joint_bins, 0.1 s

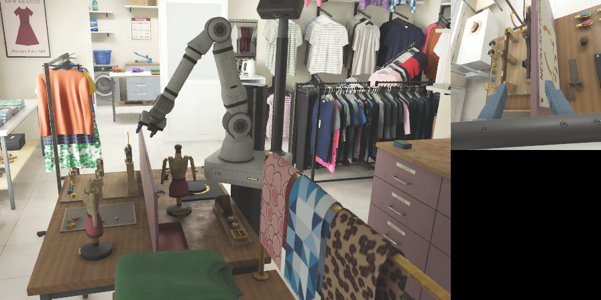R joints 56 8 141 -86 39 -14, 166 -405 336, -32 -65 -69, -61 70 -38, 56. Torso joints 608. Base. Camera 1668 550 786, -90 -34 -29, -36 93 2

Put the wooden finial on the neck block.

141 132 128 130 127 128 130 128 128 128 128
